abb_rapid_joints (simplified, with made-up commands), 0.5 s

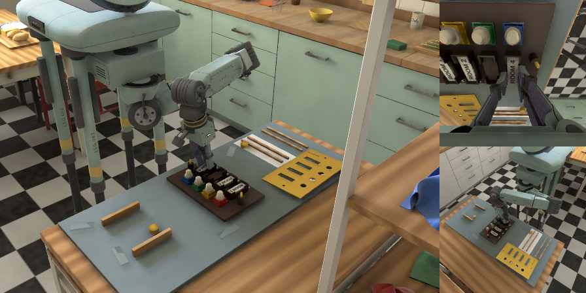R joints -66 112 66 133 62 105 18, 529 13 66, 0 24 -97, -100 -1 0, 19. Torso joints 568. Base. Camera 1330 -679 770, -62 58 -53, 67 74 1
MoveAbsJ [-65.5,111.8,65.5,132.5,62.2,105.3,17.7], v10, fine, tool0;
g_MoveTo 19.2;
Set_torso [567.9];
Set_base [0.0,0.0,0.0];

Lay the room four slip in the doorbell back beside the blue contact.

g_MoveTo 34.3;
Set_base [-0.1,0.2,0.0];
